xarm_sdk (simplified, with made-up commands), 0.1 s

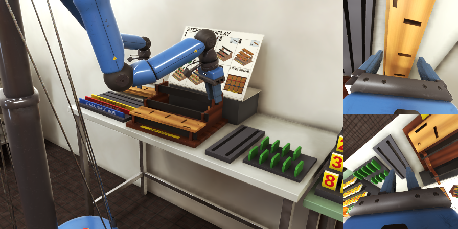R 514 -282 213, 24 -1 -97, 2 100 0, 30. L 574 399 71, 0 0 -100, 89 45 0, 94. Base. Camera -240 -1192 636, 49 78 -39, 85 -53 0
right.set_servo_cartesian([514.4, -281.9, 212.5, -180.0, 14.0, 178.9])
right.set_gripper_position(269)
left.set_servo_cartesian([573.6, 399.4, 70.9, -180.0, 0.1, 116.9])
left.set_gripper_position(850)
base.move(0.0, 0.0, 0.0)

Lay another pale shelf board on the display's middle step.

right.set_servo_cartesian([514.1, -282.3, 212.6, -180.0, 14.0, 178.9])
left.set_servo_cartesian([575.1, 400.3, 64.3, -180.3, 0.0, 116.9])
base.move(0.1, 0.1, 0.0)
